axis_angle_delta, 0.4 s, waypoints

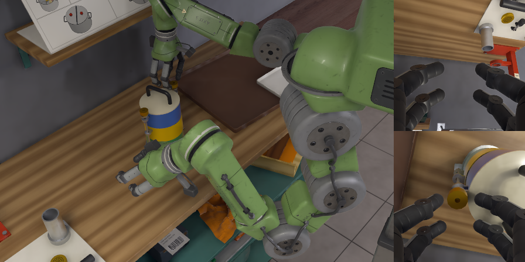R 637 -74 199, 7 1 -100, -11 99 0, 35, tips 19 -25 147, 18 25 146, -18 25 146, -18 -25 146. L 421 322 276, 75 1 -67, -2 100 0, 35, tips 18 26 147, 18 -26 146, -18 -26 146, -18 26 146. Base. Camera -103 784 997, 45 -59 -67, -83 -56 -6

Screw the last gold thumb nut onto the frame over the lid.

right position: -0.8 1.2 0.0; rotation: 0.00 0.00 1.00 50.6; gripper: 3.5; thumb: 0.0 0.0 0.0; index: 0.0 0.0 0.0; middle: 0.0 -0.1 0.0; ring: 0.0 0.0 0.0
left position: 0.0 0.0 0.0; rotation: -0.39 -0.72 0.57 0.2; gripper: 3.6; thumb: 0.0 0.1 0.0; index: 0.0 0.0 0.1; middle: 0.0 0.0 0.1; ring: 0.0 0.0 0.0
base: 0.0 0.0 0.0
